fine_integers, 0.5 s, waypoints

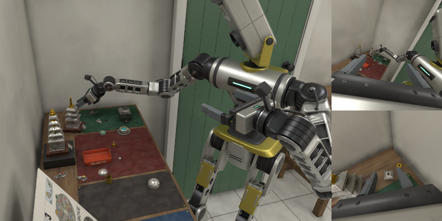R 313 -777 80, 52 -61 -60, -76 -65 1, 53. L 420 88 441, -25 -97 -7, -96 24 12, 110. Base. Camera 1032 393 750, -69 -56 -46, -65 76 6
31256,-77744,8002,22823,-10444,11408,5330,41969,8807,44127,11360,-12943,9081,11000,0,0,0

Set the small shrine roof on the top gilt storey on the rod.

31554,-78189,7426,22789,-10458,11475,5330,41968,8822,44127,11355,-12942,9079,11000,-23,0,0
